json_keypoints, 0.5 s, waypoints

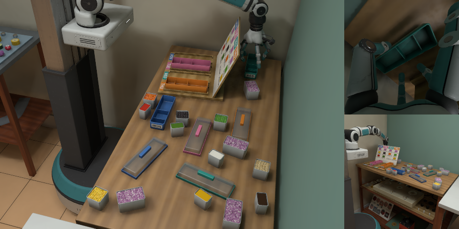R 761 282 70, 5 0 -100, -100 -5 -5, 83, tips 0 -49 147, 112 -36 129, 29 40 147, -29 40 146, -112 -37 129. Base. Camera 823 -1297 954, -22 74 -64, 95 30 2
{"arm": {"points": [754.8, 281.8, 189.9, 812.6, 284.4, 72.9, 710.1, 279.2, 67.3], "thumb": [0.0, -49.5, 146.6], "index": [112.4, -36.4, 129.4], "middle": [29.1, 40.2, 146.9], "ring": [-28.7, 39.7, 146.1], "little": [-112.3, -36.7, 129.3]}, "base": [0.0, 0.0, 0.000]}

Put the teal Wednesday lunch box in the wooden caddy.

{"arm": {"points": [756.2, 281.1, 151.6, 814.3, 283.9, 34.7, 711.3, 278.7, 29.0], "thumb": [0.0, -49.6, 146.7], "index": [112.6, -36.4, 129.3], "middle": [29.1, 40.1, 147.0], "ring": [-28.8, 39.9, 146.1], "little": [-111.9, -36.5, 129.6]}}
